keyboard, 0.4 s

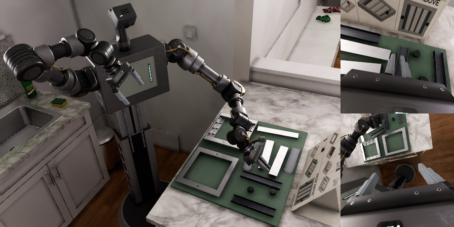R -221 672 1087, 44 90 0, -45 22 -87, 110. L 349 1100 1006, 63 69 -36, -50 0 -87, 12. Base. Camera 1184, -6 59 80, 100 10 0

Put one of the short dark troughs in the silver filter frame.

L> d6 f12 s8
